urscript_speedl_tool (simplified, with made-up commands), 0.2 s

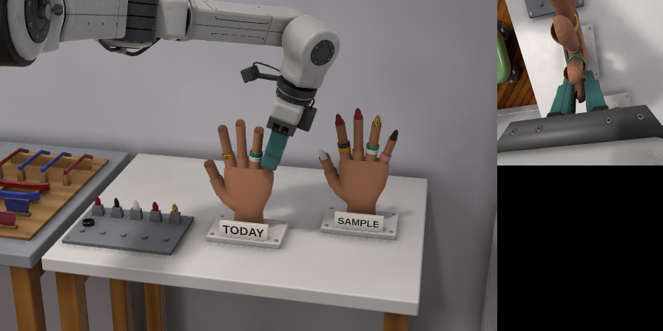R 40 563 1342, -29 96 7, 22 0 97, 19. Base. Camera 711, 0 39 92, 100 0 0

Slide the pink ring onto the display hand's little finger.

speedl(in_tool([0.000, 0.001, 0.002, 0.00, 0.00, 0.00]), a=5)
rq_move(161)
set_base([0.000, 0.000, 0.00])
